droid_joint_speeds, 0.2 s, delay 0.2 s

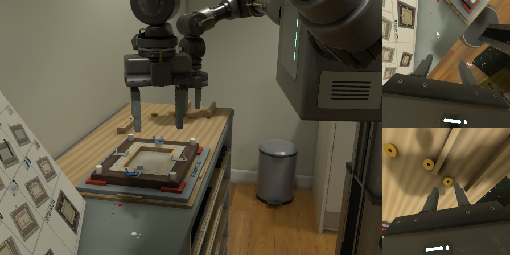R joints 103 76 -121 114 -71 -4 0, 376 -504 55, 0 1 -100, -81 -58 -1, 38. L joints 129 37 -119 135 -66 20 110, 396 249 236, 0 0 -100, -96 -28 0, 64. Torso joints 801. Base. Camera 300 968 472, 5 -95 -32, -100 -5 1

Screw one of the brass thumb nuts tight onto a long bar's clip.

[0.00, 0.01, 0.00, 0.00, 0.00, 0.00, -0.01, 0.65, 0.00, -0.01, 0.01, 0.01, 0.00, 0.00, 0.02, 0.42, 0.000, 0.000, 0.000, 0.00]
